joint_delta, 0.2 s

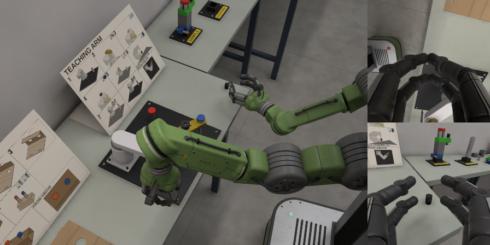R joints -23 -31 51 44 62 73 0, 520 -246 80, 79 -61 -10, -60 -79 12, 37, tips 18 -27 147, 18 26 147, -18 26 146, -18 -26 147. L joints 17 32 34 51 70 -160 -126, 606 356 239, 0 1 -100, 100 1 0, 0, tips 19 4 146, 18 -8 146, -18 -5 147, -18 7 146. Torso joints 835. Base. Camera 417 774 1155, 18 -58 -80, -95 -30 0

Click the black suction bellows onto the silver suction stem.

R519558453469504500578499t500500500i500500500m500500500r500500500 L500500500500500500500500t500497499i500505498m500505497r500495498 B500500500
